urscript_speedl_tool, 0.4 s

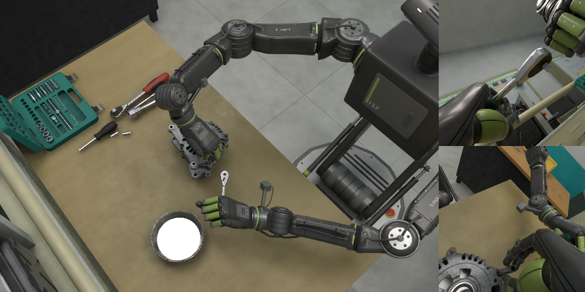R -42 1068 558, -2 100 1, 78 2 -63, 11, tips 14 34 124, 24 60 125, 6 60 124, -10 42 56, -22 42 51. L -66 1055 372, -94 34 -4, 34 94 -7, 0, tips 26 -67 106, 21 -44 62, 5 -40 64, -10 -36 59, -18 -33 50. Camera 1968, -1 88 47, 100 1 0

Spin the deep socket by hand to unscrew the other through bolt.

speedl(in_tool([0.004, 0.003, -0.002, -0.02, 0.01, 1.88]), a=5) # right
rq_move(203) # right
set_thumb([0.002, -0.003, 0.002]) # right
set_index([0.000, 0.003, 0.000]) # right
set_middle([0.000, 0.000, 0.000]) # right
set_ring([0.000, -0.003, 0.013]) # right
set_little([0.000, -0.005, 0.016]) # right
speedl(in_tool([0.000, 0.000, -0.001, 0.00, 0.00, 0.00]), a=5) # left
rq_move(255) # left
set_thumb([0.000, 0.000, 0.000]) # left
set_index([0.000, 0.000, 0.000]) # left
set_middle([0.000, 0.000, 0.000]) # left
set_ring([0.000, 0.000, 0.000]) # left
set_little([0.000, 0.000, 0.000]) # left
